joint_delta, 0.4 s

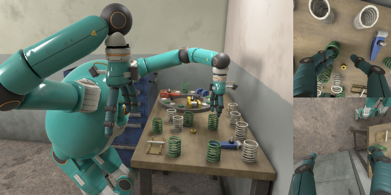R joints 109 120 -44 113 124 -115 -58, 328 -418 1069, 0 0 -100, 0 100 0, 126, tips 0 -75 146, 12 74 147, -12 74 147. L joints 128 54 -84 84 -75 90 -17, 570 106 909, 0 0 -100, 27 -96 0, 41, tips 0 30 146, 12 -29 146, -12 -29 146. Torso joints 351. Base. Camera 544 -878 1287, -29 90 -31, 95 30 -2

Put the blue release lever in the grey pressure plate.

R500500500500501500499500 L514305487301494492471501t500500500i500500500m500500500 B500500500
